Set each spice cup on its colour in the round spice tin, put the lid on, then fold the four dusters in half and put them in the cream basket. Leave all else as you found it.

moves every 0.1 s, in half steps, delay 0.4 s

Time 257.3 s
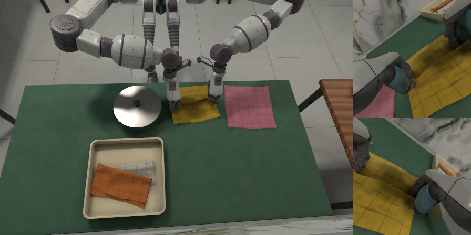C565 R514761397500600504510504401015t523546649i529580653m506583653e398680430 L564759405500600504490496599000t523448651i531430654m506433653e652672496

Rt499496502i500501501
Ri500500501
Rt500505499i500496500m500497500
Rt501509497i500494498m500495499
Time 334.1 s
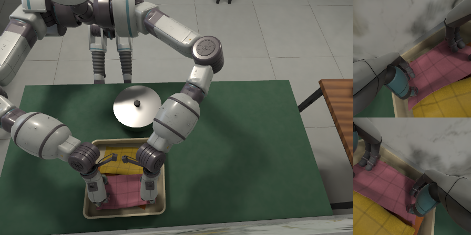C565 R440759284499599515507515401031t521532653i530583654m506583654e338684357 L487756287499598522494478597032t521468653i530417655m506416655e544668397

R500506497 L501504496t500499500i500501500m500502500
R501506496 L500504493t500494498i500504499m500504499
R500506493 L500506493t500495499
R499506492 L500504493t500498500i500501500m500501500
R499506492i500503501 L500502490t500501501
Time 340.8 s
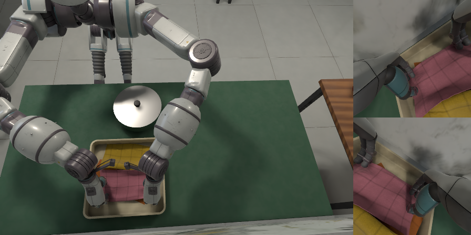C565 R439759283498597524507524403032t521532653i530584654m506584654e340685357 L490757286498595531494469595031t521468653i530417654m506416655e541669394

R500476500i500499500 L499476502
R500480500 L498480499
R500490500
L500496500
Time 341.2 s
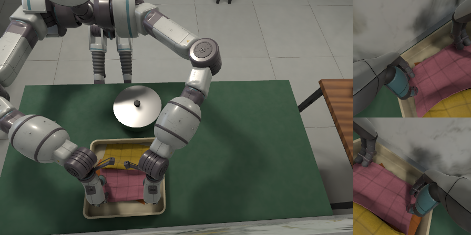C565 R439756284498597524506525403032t521532653i530585655m506584655e339683357 L490754286498595531494469595032t521468653i529416655m506416655e541668395

hold
hold
R500500493497500500500 L500502493496500499500
R501500486493500500500 L500502487490500500500
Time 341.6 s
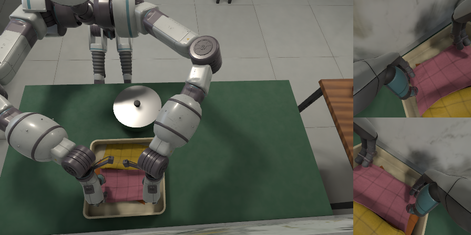C565 R439752284498597524506524403032t521532653i530584655m506584655e339681357 L490750286499595531494469595032t521468653i530416654m506416654e541666395

R501502478488500499500 L499504482486500499500
R502502474488500499500 L501504478483500499500
R502502474488500499500 L500504477483500499500
R502504474486500499500 L501504478483500499500
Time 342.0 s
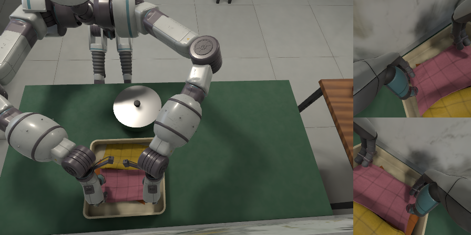C565 R439752283498597524506524403032t521532653i530584655m506584655e340681357 L490750286499595530494470595032t521468653i530416654m506416654e541666395

R502504474486500499500 L501504478481500498500
R503504477488500499500 L500506480484500498500
R501508486493500500500 L500508487490500500500
R498514493 L499512494494500501500
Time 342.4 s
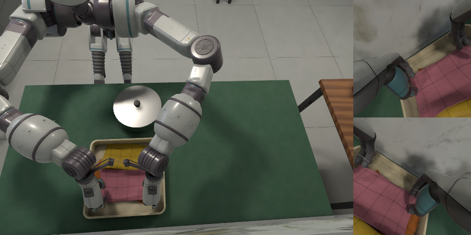C565 R439753278499599516507516402032t521532653i530584655m506584655e340682357 L490751281499598519494481598032t521468653i530416654m506416654e542666396

R498516496e500502500 L501514498
R500516497e503500500 L500516500
R500514500 L500516500
R500514500 L500514500
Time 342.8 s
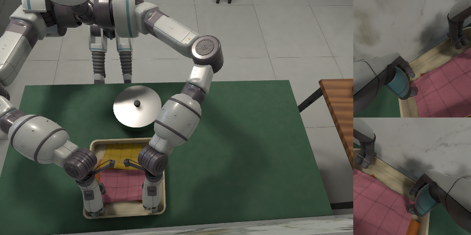C565 R440754273499600508507508401032t521532653i530584655m506584655e340683357 L490752276500600508494492599032t521468653i530416654m506416654e543667397

R500516500 L500516500
R500516500 L500516500
R498518499m500501500 L501514498
R500516497 L501512498
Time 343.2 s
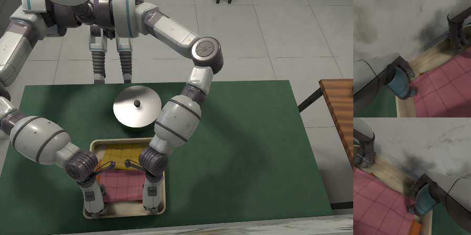C565 R439757273499600508507508401032t521532653i530584655m506584655e341684357 L490755276500600507494493600032t521468653i530416654m506416654e543668397

R500514497
R500512497503500500500
hold
Rm500503501
